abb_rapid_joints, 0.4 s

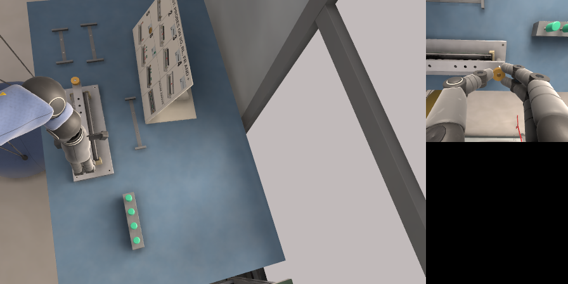R joints 134 55 -136 122 -71 15 -137, 626 -390 990, 0 -1 -100, 29 -96 0, 14, tips 0 -18 176, 15 18 178, -15 19 177. Torso joints 650. Base. Camera 876 -682 2002, 13 36 -93, 99 6 16
MoveAbsJ [133.9,55.0,-136.1,122.2,-71.3,15.4,-136.8], vmax, fine, tool0;
g_MoveTo 14.0;
Set_thumb [0.0,-18.2,175.6];
Set_index [15.2,17.7,177.7];
Set_middle [-15.2,19.0,177.0];
Set_torso [649.9];
Set_base [0.0,0.0,0.0];

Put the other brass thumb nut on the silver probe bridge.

MoveAbsJ [133.2,55.2,-136.2,122.1,-71.0,14.7,-137.0], vmax, fine, tool0;
g_MoveTo 0.0;
Set_thumb [0.0,-1.5,168.7];
Set_index [15.2,2.7,171.7];
Set_middle [-15.2,6.9,172.8];
